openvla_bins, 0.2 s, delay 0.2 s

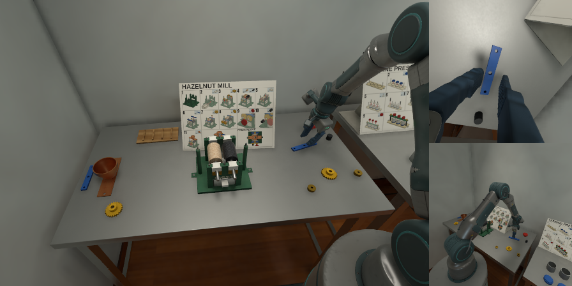R 408 -34 1001, -8 57 82, -35 -78 51, 34. Base. Camera 713, -2 -74 -67

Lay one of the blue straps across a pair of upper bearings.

128 132 132 129 128 128 96 128 128 128
